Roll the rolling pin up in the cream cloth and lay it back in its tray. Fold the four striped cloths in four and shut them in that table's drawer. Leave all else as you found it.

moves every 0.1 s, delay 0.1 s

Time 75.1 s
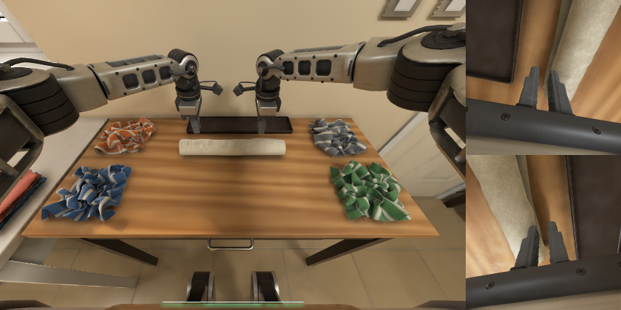C550 R525598361500600500499500600014e568523307 L469598361500600500500500400014e424535305 E500550

R500500476500500500497e516489495 L500500476500500500497
R500500478e513489496 L500500478e483495495
R500500484 L500501483
R501502491 L500503491
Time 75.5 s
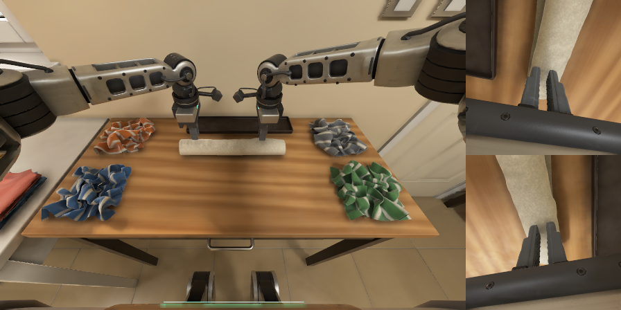C550 R525598352500600500499500600011e574519305 L469597352500600501500501400011e416533303 E500550

R500505497 L500505498
R500507501 L500507500
R500509501 L501509500
R500508500 L500509500
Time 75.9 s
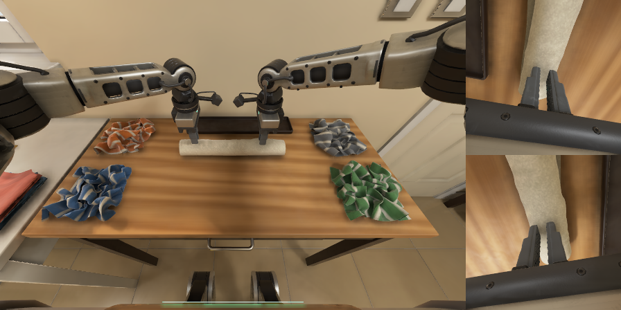C550 R525600349500600500499500600011e575520305 L468600350500600500500500400011e415534302 E500550

R500507500 L500506501
R500504502 L500503502
R500502504 L500501504
R500502506 L500501506
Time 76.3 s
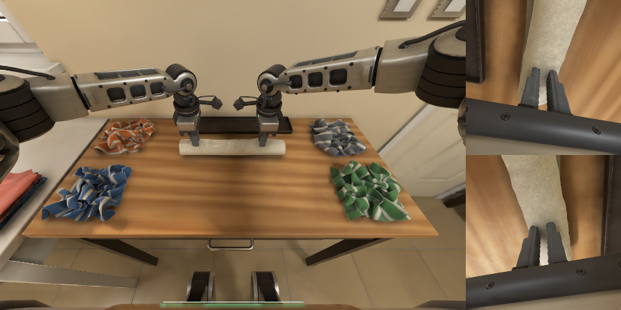C550 R525602350500600500499500600011e575521305 L469602350500600500500500400011e416535302 E500550

R500502507 L500501507
R500502507 L500501507
R500502507 L500501508
R500502508 L500501509
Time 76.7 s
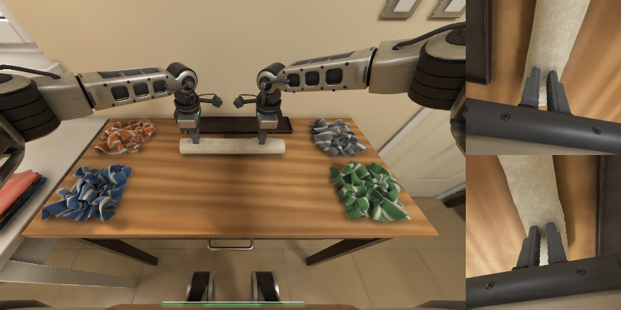C550 R525602353500600500499500600011e573522306 L469602353500600500500500400011e418536303 E500550

R500502509 L500501508
R500502508 L500501508
R500503507 L500502508
R500503506 L500502506
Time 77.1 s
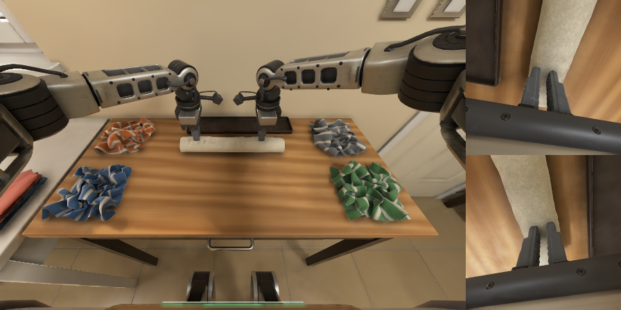C550 R525602357500600500499500600011e570524307 L469602357500600500500500400011e421536304 E500550

R500503505 L500502505
hold
L500501501
R500500500 L500499500
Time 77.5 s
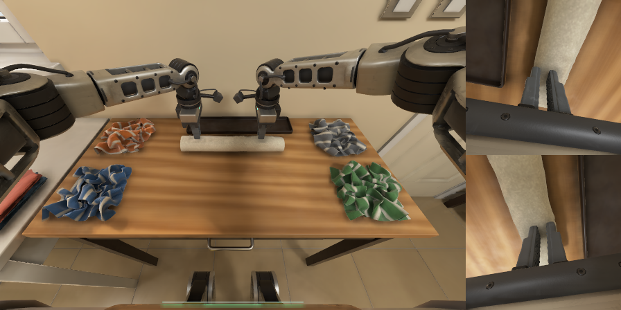C550 R525602359500600500499500600011e569524307 L469602359500600500500500400011e422536305 E500550

R500498500500500500503 L500497500500500500503
R500494499 L499493499
R499490498 L500490498
R499490498 L500490498
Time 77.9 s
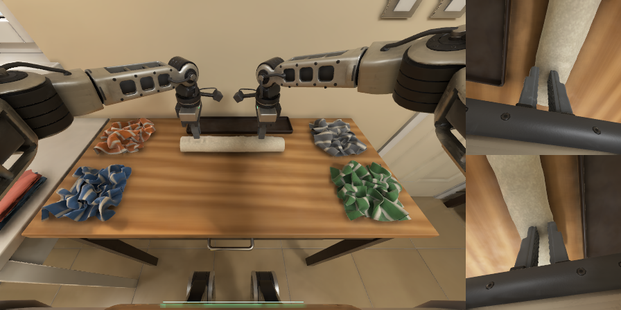C550 R525601358500600499499501600014e570524307 L468601358500600500500500400014e422535304 E500550

R500493498501500500512 L500493498501500500512
R501497498502500500500 L500497498502500500500
R501499497504500500512 L500499497504500500512
R500500496508500500500 L500500496508500500500
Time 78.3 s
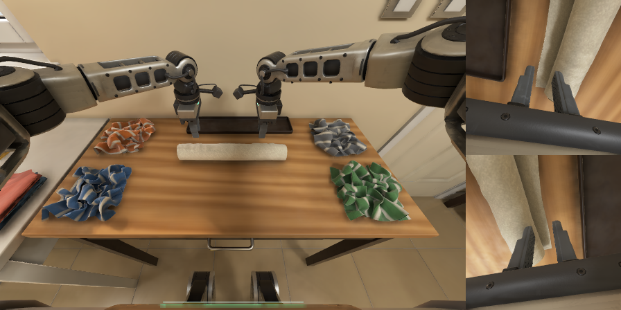C550 R525598357500600501499499600026e571521306 L469597358500600501500501400026e420534304 E500550

R500500495511500500512 L500500495511500500512
R500500495513500500500 L499500495513500501500
R500499495514500500512e510485494 L500500495514500500512
R500500495513500500500e508485494 L500499495514500500500
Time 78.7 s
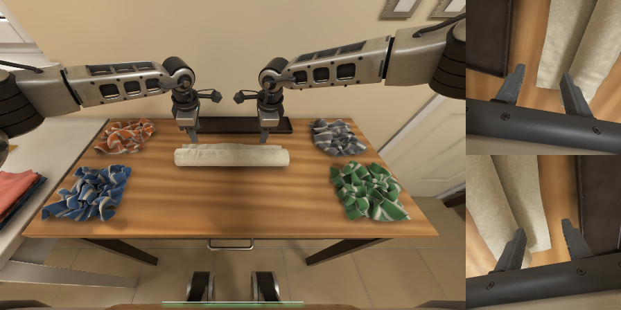C550 R525598355500599517499483599050e577517304 L468597355499599517500517401050e413533301 E500550

R500499495512500500512 L500499496513500500512
R500499496510500500500 L500499497510500500500
R500500497508500500500 L500500497507500500500
L500500498504500500500
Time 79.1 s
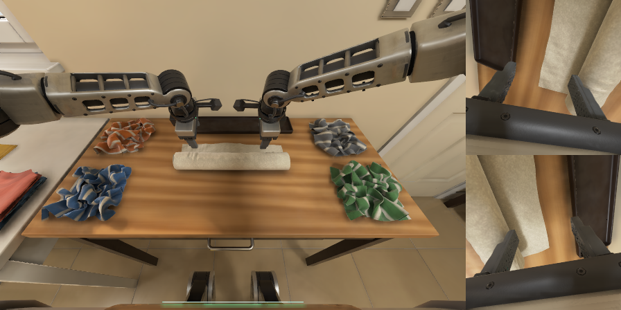C550 R525597353500594535499465594074e580511302 L469597354500593536500536407074e407532298 E500550

R500500500501500500500
hold
hold
hold
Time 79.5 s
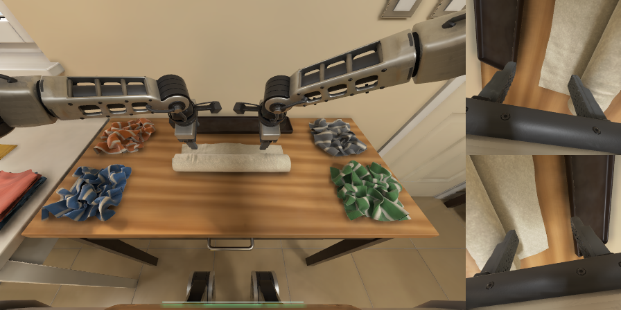C550 R525597353500592539499461592074e580511302 L469597353500592539500539408074e406532297 E500550

hold
R500499498497500500489 L500499498497500500489
R500498496494500500478 L500498496494500500478
R500496494492500500500 L501496494492500500500
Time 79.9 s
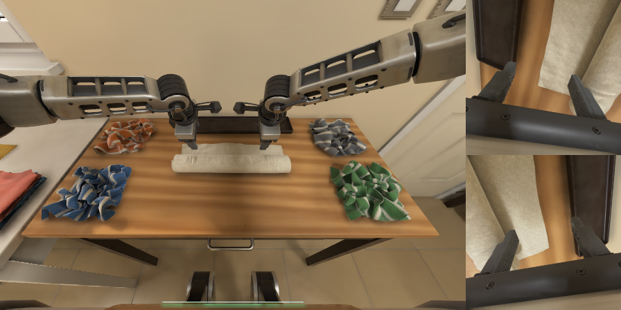C550 R525597353500593537499463593073e580511302 L468597353500593537500537407070e406532298 E500550

R500495493490500500489 L500496493490500500489
R500495493489500500500 L500496492489500500500
R500497492489500500489 L500496491489500500489
R500498491490500500500 L500496490491500500500
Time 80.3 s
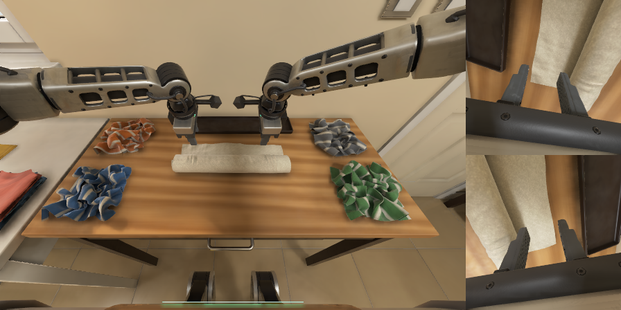C550 R525595349500598521499479598030e580512302 L469595349500598521500521402030e409531299 E500550

R500498490492500500496 L500498489492500500496
R500499486493500500500 L500500486493500500500
R501501482494500500496 L500501482494500500496
R500502476495500500500 L500502477495500500500
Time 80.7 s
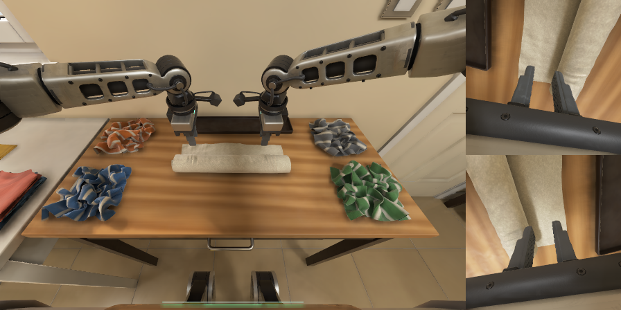C550 R525594345500599510499490599026e580512302 L469594344500599511500511401026e409531299 E500550

R500502472495500500496e504494497 L500502473495500500496e493498497
R500503471496500500500 L500503472495499500500e493497496
R501504473496500500496 L500504475496500500496
R500504479497500500500 L500505480497500500500
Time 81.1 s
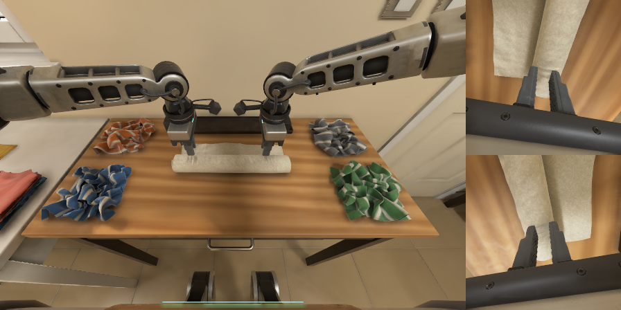C550 R525595333500600503499497600018e583510301 L469595333500600503500503400018e406530297 E500550

R500505486498500500500 L500505486498500500500
R500507493 L500506493
R500509497 L500509499
R500511500 L500511500
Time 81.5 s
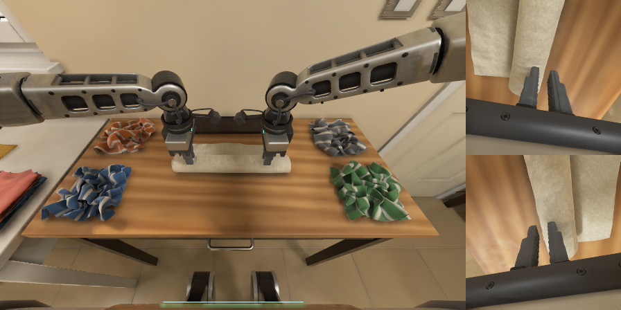C550 R525598326500600500499500600014e584511300 L469597327500600501500501400014e404531296 E500550

R500512500 L500512500
R500510500 L500510500
R500508501 L500508501
R500504503 L500504503
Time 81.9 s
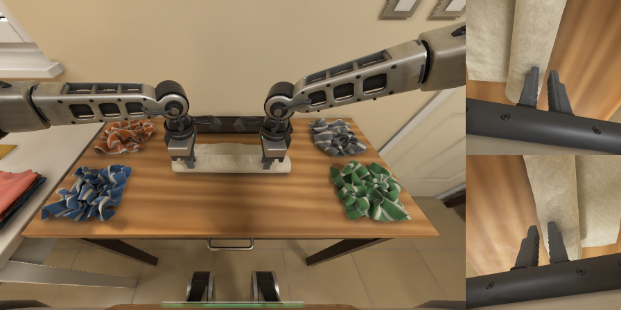C550 R525603326500600500499500600014e583514301 L469602327500600500500500400014e405534296 E500550

R500501505 L500500505
R500501507 L500500507
R500500508 L500500508
R500501509 L500500509
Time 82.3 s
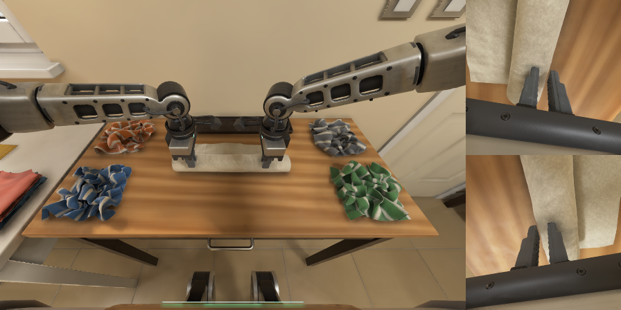C550 R525603328500600500499500600013e583514302 L469603329500600501500501400014e405534297 E500550

R500501510 L500500510
R500502510 L500501510
R500502510 L500501510
R500502511 L500501511
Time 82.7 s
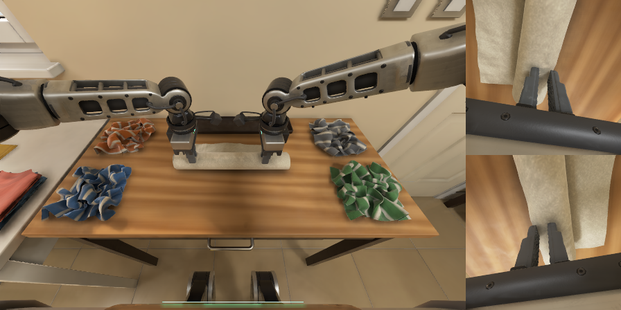C550 R525602332500600500499500600014e582515302 L469602333500600501500501400014e407534298 E500550

R500502511 L500502512
R500502512 L500501512
R500502512 L500501512
R500503512 L500502512
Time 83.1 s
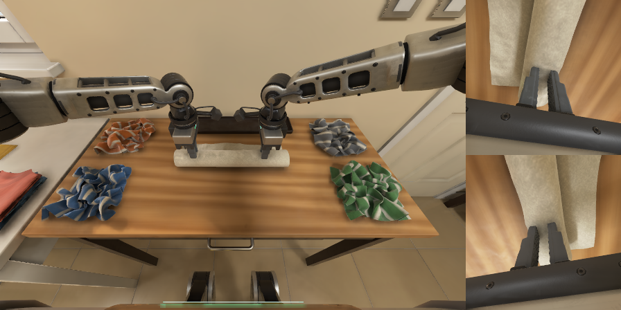C550 R525602337500600500499500600014e580516303 L469602338500600500500500400014e409534299 E500550

R500502512 L499501512
R500502511 L500501512
R500502511 L500501511
R500502511 L500501511
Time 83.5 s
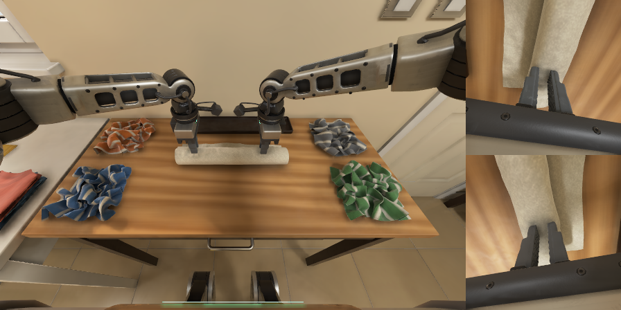C550 R525602343500600500499500600014e578518304 L469602343500600500500500400014e412534300 E500550

R500502511 L500501511
R500502511 L500501511
R499503510 L499502510
R499503509 L500502509
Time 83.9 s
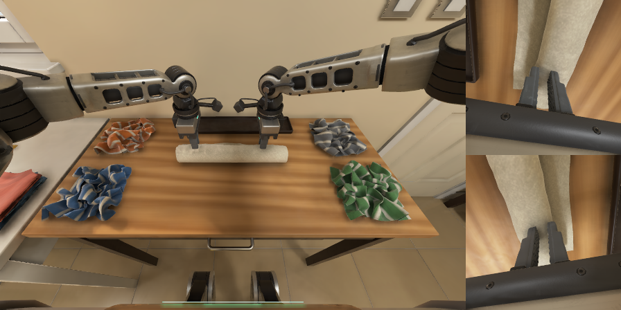C550 R525602347500600500499500600014e576520305 L469602348500600500500500400014e415535302 E500550

R500503508 L500502508
R500504507 L500503507
R500504506 L500503506
hold
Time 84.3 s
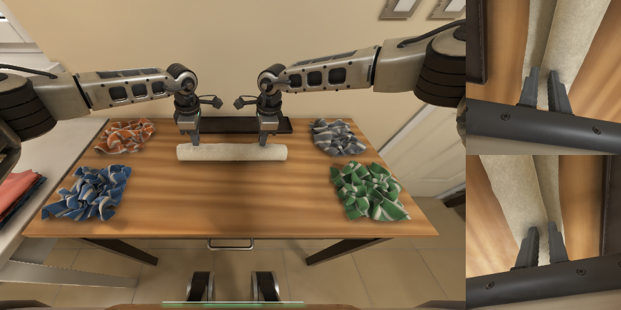C550 R525602351500600500499500600014e574521306 L469602352500600500500500400014e417535303 E500550

L499502501
R500501500 L499499500
R500497500 L500496500
R500491501 L500491501
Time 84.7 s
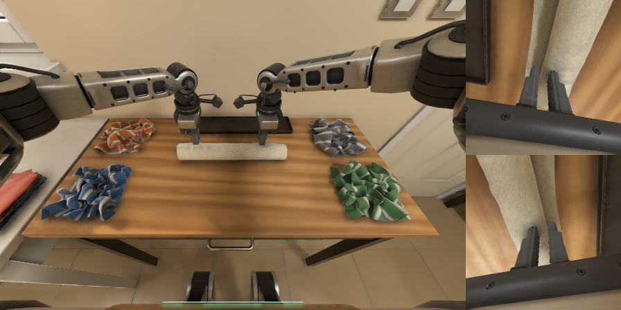C550 R525602352500600500499500600014e573521306 L468602352500600500500500400014e417535303 E500550

R500487501 L500487501
R500488501 L500488501
R500492500 L500491500
R500496494 L500495494
